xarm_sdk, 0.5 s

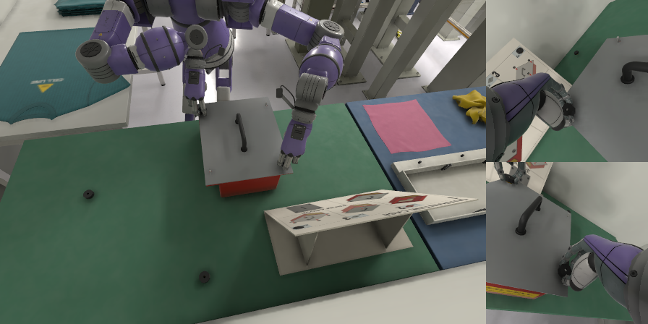R 371 82 123, 0 0 -100, 100 0 0, 14, tips 9 33 123, 28 63 125, 4 61 123, -10 44 55. L 555 373 122, 0 0 -100, -98 22 0, 21, tips 12 -28 123, 24 -64 124, 6 -65 123, -10 -40 62. Base. Camera 965 263 731, -54 -2 -84, -8 100 2
right.set_servo_cartesian([371.3, 81.6, 122.6, 179.8, 0.0, 90.0])
right.set_gripper_position(126)
right.move_thumb(8.9, 32.7, 122.8)
right.move_index(28.4, 63.0, 125.2)
right.move_middle(4.0, 60.8, 123.4)
right.move_ring(-9.8, 43.5, 55.4)
left.set_servo_cartesian([554.5, 373.2, 121.7, 179.8, -0.2, -102.4])
left.set_gripper_position(188)
left.move_thumb(12.1, -28.3, 123.1)
left.move_index(23.8, -64.0, 124.2)
left.move_middle(6.5, -65.0, 123.3)
left.move_ring(-9.9, -40.5, 61.6)
base.move(0.0, 0.0, 0.0)

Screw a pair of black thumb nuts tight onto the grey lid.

right.set_servo_cartesian([372.3, 83.0, 122.4, 180.1, 0.1, 89.4])
right.set_gripper_position(0)
right.move_thumb(29.9, 72.3, 100.4)
right.move_index(19.4, 35.5, 112.1)
right.move_middle(5.1, 47.1, 117.2)
right.move_ring(-9.8, 43.5, 55.3)
left.set_servo_cartesian([556.5, 374.4, 121.9, 180.1, -0.2, -80.8])
left.set_gripper_position(241)
left.move_thumb(15.8, -25.5, 124.3)
left.move_index(23.6, -68.5, 124.7)
left.move_middle(6.5, -69.2, 124.8)
left.move_ring(-9.9, -41.8, 59.9)
base.move(0.0, -0.1, 0.0)
